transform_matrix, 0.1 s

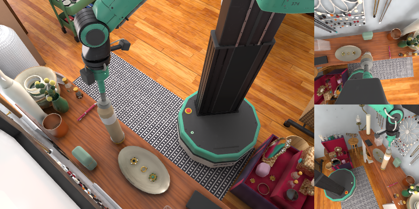R 284 -596 287, 13 -11 -99, -74 -68 -2, 40. Camera 662 -446 918, -49 2 -87, 9 100 -3
matrix: 0.666 -0.735 0.126 0.284 -0.726 -0.678 -0.115 -0.596 0.170 -0.015 -0.985 0.287; gripper: 0.040

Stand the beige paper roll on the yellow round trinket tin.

matrix: 0.666 -0.736 0.123 0.273 -0.727 -0.677 -0.112 -0.564 0.166 -0.015 -0.986 0.308
